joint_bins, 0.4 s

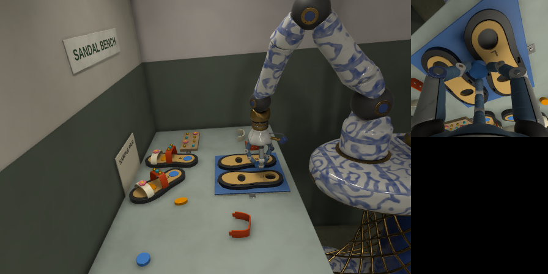R joints -7 31 -30 132 38 24 -84, 378 -114 70, 1 -1 -100, 87 50 0, 34, tips 0 -26 146, 20 12 146, -22 12 146. Torso joints 571. Base. Camera 504 787 638, 8 -89 -44, -100 -4 -9

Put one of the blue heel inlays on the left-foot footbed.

125 129 136 135 135 117 130 33 128 128 128 128 128 128 128 128 128 128 128 128 128
